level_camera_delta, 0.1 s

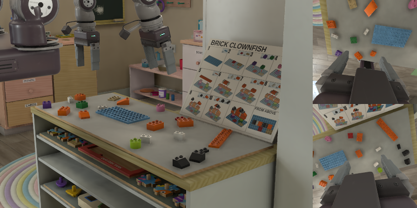R 14 253 1418, 22 97 14, 52 1 -86, 94. L -249 291 1684, 0 100 0, 62 0 -79, 94. Base. Camera 472, 0 25 97, 100 1 0

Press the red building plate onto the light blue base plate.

R564500509507507487500 L500500500500500500500 B500500500
